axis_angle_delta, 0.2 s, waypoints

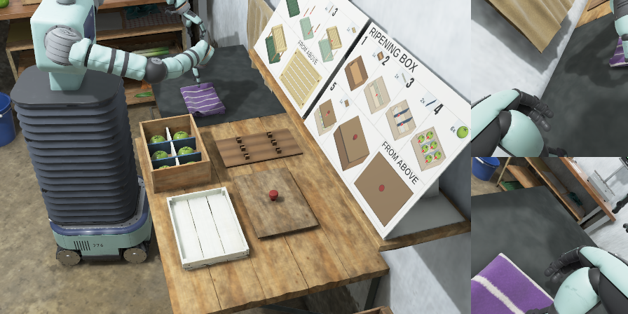R 488 94 42, 1 -5 -100, -23 97 -5, 48, tips 13 9 104, 18 70 105, 4 70 105. L 483 321 143, 0 0 -100, -96 27 0, 37, tips 8 -17 104, 17 -73 105, 4 -60 106. Base. Camera 574 -1787 1149, 3 78 -63, 100 -4 0

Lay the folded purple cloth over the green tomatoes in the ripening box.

right position: 0.0 -0.1 -2.5; rotation: -0.13 -0.98 -0.13 0.2; gripper: 4.8; thumb: 0.0 0.0 0.0; index: 0.0 0.0 0.0; middle: 0.0 0.0 0.0
left position: 0.0 0.0 0.0; gripper: 3.7; thumb: 0.0 0.0 0.0; index: 0.1 0.0 0.0; middle: 0.0 0.0 0.0
base: 0.0 0.0 0.0
